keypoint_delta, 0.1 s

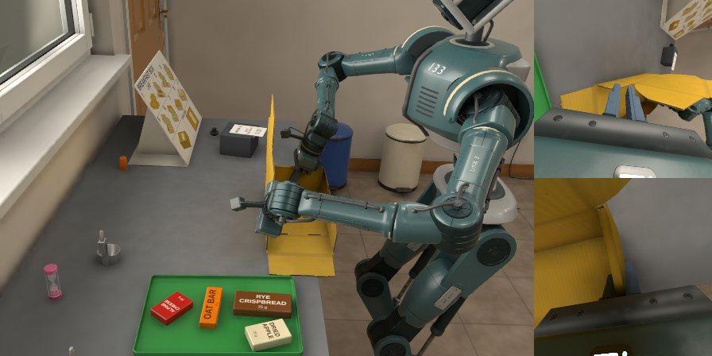R 97 738 1373, -42 91 0, -1 -1 100, 9. L 18 632 1022, -21 62 75, 22 -72 66, 12. Base. Camera 761, 2 46 89, 100 -4 0

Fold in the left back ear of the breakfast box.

R501502501499500509499500491 L501518496478502493497498500 B500500500
